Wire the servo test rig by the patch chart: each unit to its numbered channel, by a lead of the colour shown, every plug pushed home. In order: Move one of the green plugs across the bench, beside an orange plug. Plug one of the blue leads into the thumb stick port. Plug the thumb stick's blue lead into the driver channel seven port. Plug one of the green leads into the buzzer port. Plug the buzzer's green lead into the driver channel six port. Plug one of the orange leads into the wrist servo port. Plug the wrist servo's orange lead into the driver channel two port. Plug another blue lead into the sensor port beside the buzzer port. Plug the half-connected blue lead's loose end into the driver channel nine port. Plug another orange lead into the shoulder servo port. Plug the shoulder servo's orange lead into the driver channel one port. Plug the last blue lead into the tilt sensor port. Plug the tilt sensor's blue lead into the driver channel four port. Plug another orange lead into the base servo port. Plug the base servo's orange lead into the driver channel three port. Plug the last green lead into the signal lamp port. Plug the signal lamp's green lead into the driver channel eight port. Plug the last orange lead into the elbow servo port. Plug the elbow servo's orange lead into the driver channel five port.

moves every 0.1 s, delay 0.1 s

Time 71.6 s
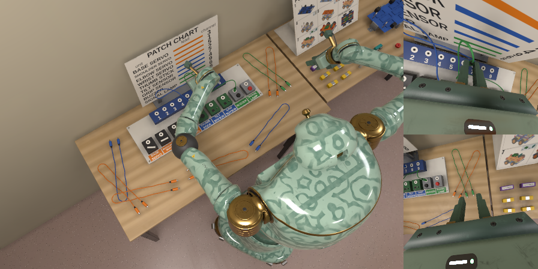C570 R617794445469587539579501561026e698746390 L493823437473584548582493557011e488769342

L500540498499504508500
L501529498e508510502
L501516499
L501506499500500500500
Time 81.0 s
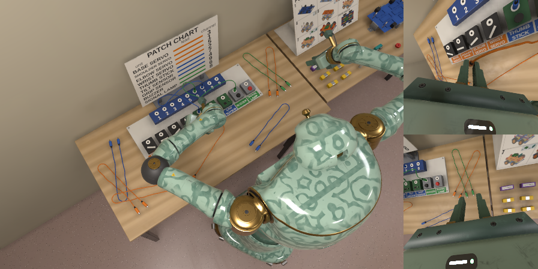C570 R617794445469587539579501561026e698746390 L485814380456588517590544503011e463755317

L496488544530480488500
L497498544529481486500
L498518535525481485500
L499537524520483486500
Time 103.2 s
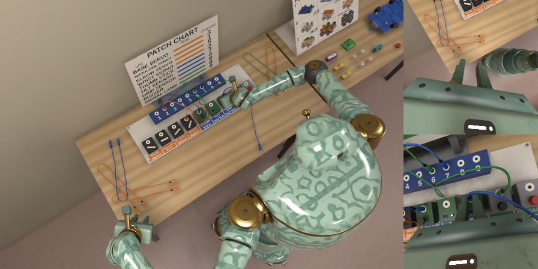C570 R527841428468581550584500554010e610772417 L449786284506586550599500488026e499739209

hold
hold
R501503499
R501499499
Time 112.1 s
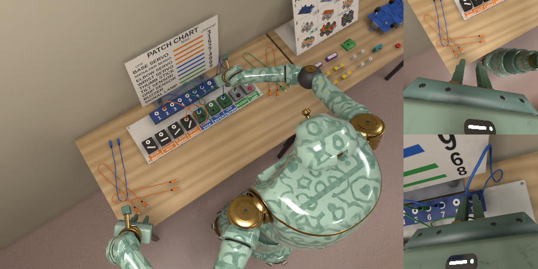C570 R520840453468582549584500554011e606775414 L449787284506586550599500488026e499739209

R501511500
R501513500
hold
hold
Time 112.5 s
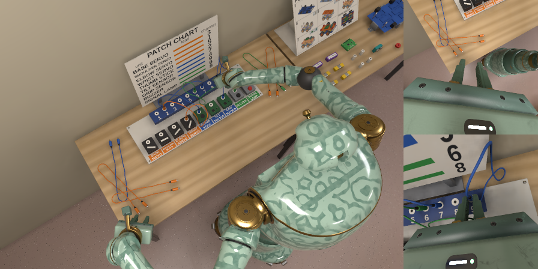C570 R520842453468581549584500554011e605776413 L449787284506586550599500488026e499739209

hold
R501503500
R501499500
hold
hold
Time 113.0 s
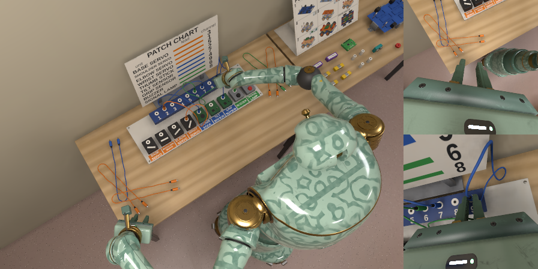C570 R520842453468582548584500554011e606776414 L448787285506587550599500488026e499739209

hold
hold
R500498500500500500515
hold
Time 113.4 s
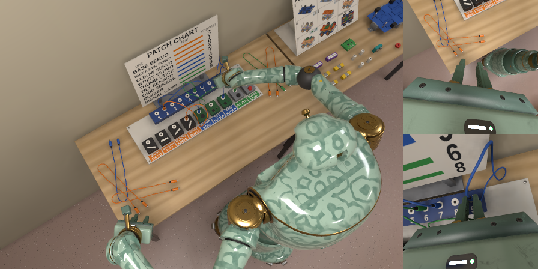C570 R520842453468582549584500554026e606775414 L449787284506587550599500488026e499739209

R501499500
hold
R501498499 L500500501500500499500
R505488495 L502501505499495494500
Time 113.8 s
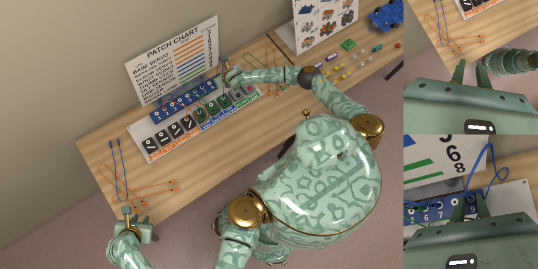C570 R521842453468582548584500554026e606775414 L449787285507586550599499488026e499739210

R512477491 L504502511497488487500
R523467489 L507505518494481479500
R534461489e538478517 L509509523491477473500
R541460491499500499500 L510513525488474471500
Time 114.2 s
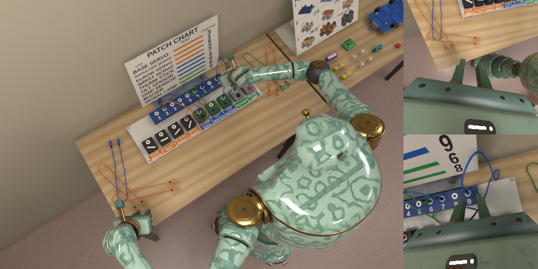C570 R530828449468581549584500555026e618769420 L451789292520587546595471514026e490733215

R546463492 L510515525486474471500e467497524
R549466494498500499500 L510518525485474472500
R551468495498499499500 L510520526483474473500
R553470496498499498500 L510523526481475474500
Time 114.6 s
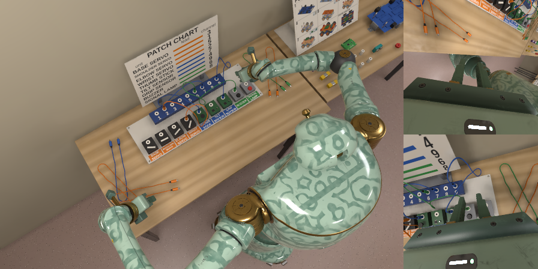C570 R550813446468582547583500556026e639760423 L455797303540584537562445556026e476734227

R554473497498499498500 L510525526480476476500
R556476498497499498500 L510528526478477477500
R557478498497499498500 L510530525477478478500
R558480498498498498500 L510533525476479480500
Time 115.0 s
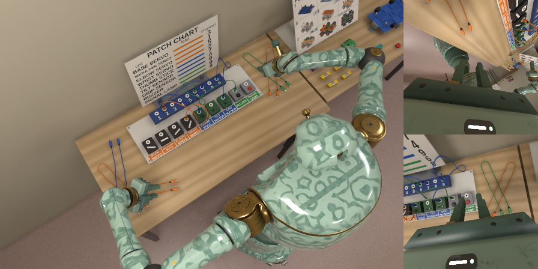C570 R574803445469584545582500557026e663753418 L459809314558577528519454587026e464745240

R558482499498498498500 L510536525476480482500
R559484500497498498500 L511540525476482483500
R559487500497498498500 L511542524478485485500
R556489500498498499500 L510543521482489489500
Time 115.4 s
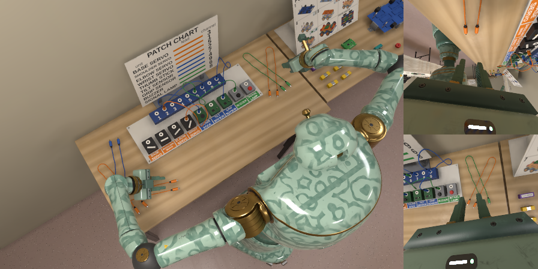C570 R598796444469586541580500560026e685749404 L464826325571568519486487598026e459763256

R550492499498499499500 L508541517487492494500
R539495499 L506535511493496498500
R527497500 L504526506e501511512
R514499500 L502514502
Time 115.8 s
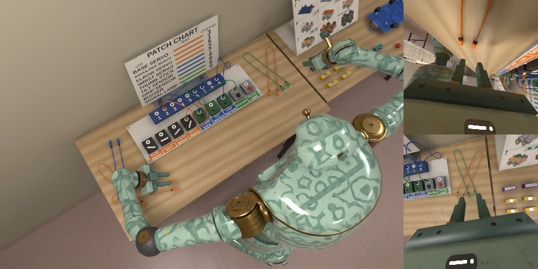C570 R615793444470587540579500561026e697747391 L467840330574565515479501598026e459773265

R505500500
R501500500
hold
hold
R500500500500499500500
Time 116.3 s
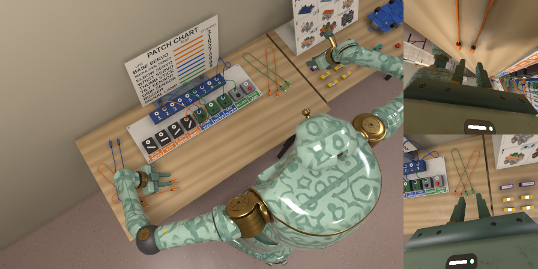C570 R616793444470587540580500561026e698747390 L467842330574566516479500598026e459773266

hold
R500500499500500500500
hold
hold
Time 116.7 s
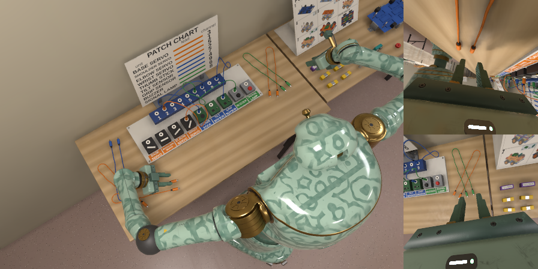C570 R616794444470587539579500561026e698747390 L467842330574566516479500598026e459773266

R501499500 L503507501500499499500
L506515502
L507520501500499500500
L505520500
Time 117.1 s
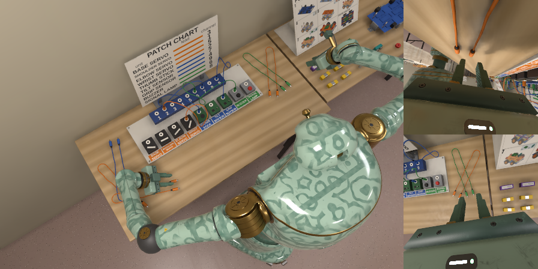C570 R616793444470587539579500561026e698747390 L469847331574565516478500598026e460776267

L503517500
L502512499
L502506500
hold
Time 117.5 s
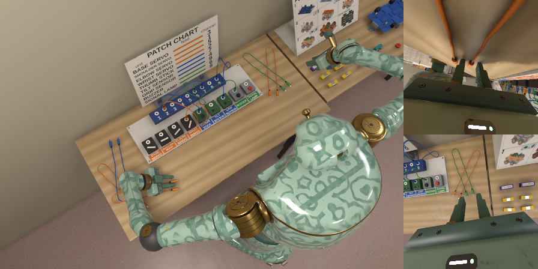C570 R617793444470587539579500561026e698747390 L469852331574565517478500597026e461779268

R499500500 L501503500500500500500
hold
hold
L501501500500500500474
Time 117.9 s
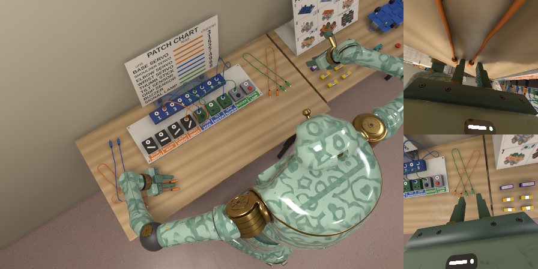C570 R616793444470587539579500561026e698747390 L469852331574565517478500597026e461779268

L501500500
hold
hold
hold
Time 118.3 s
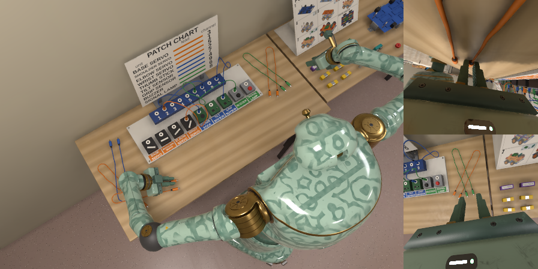C570 R616793444470587539579500561026e698747390 L470852331574565517478500598011e461779268

hold
hold
hold
L501489499504507505500
